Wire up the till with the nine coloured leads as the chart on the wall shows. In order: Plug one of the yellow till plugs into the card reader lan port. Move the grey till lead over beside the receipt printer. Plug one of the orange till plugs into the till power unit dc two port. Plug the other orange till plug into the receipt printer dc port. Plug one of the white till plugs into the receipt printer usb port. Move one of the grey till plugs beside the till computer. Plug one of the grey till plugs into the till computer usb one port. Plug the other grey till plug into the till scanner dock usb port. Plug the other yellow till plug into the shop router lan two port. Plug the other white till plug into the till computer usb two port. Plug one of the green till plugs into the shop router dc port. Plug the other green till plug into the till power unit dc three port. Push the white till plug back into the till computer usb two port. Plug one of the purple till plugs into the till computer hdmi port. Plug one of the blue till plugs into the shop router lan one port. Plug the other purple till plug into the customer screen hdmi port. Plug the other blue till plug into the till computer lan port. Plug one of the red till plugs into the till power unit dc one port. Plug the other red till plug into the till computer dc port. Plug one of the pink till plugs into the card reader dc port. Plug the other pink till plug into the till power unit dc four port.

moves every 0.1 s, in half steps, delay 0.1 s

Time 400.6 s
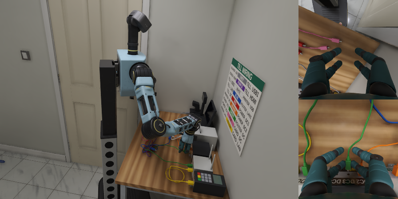C525 R567690478482598503513499599018t519483631i519517631m481512629r481487629e516623432 L513678602500600500477500597031t518523631i519476631m481477631r481523631e439630620

R507496500
hold
R500498500
hold
hold
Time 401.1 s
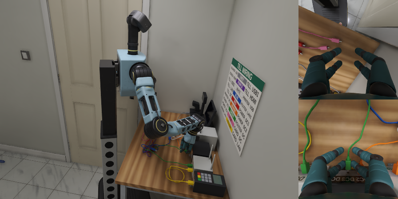C525 R568690478480598503513499599018t519483631i519517631m481512629r481487629e518623433 L513678602500600500477500597031t518523631i519476631m481477631r481523631e439630620

R500500500
R502500499
R503498498
R506498498
R506498498
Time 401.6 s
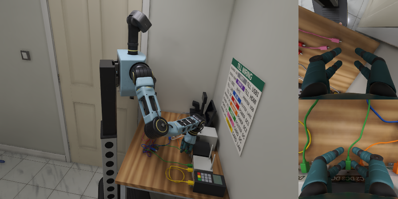C525 R569690478480598503513499599018t519483631i519517631m481512629r481487629e518623433 L513678602500600500477500597031t518523631i519476631m481477631r481523631e439630620

R506500498
R506500498
R506498498
R506498498
hold
